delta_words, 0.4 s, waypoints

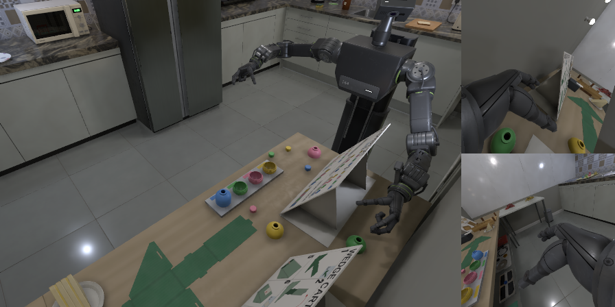R 68 564 1200, -3 53 -85, -100 0 3, 81, tips 13 -11 103, 20 89 104, 5 90 105, -8 34 56, -18 33 50. L 392 624 465, -94 34 -6, -6 0 100, 78, tips 13 6 105, 20 -85 105, 6 -85 105, -8 -33 56, -18 -33 50. Base. Camera 796, 0 65 76, 100 0 0

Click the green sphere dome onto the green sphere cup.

R right 0t500500500r500500500l500499501 L right 41 down 107 away 48 tipaway 3 ccw 7 tipright 21 open 1t500500500i500500500m500499500r500500500l500500500
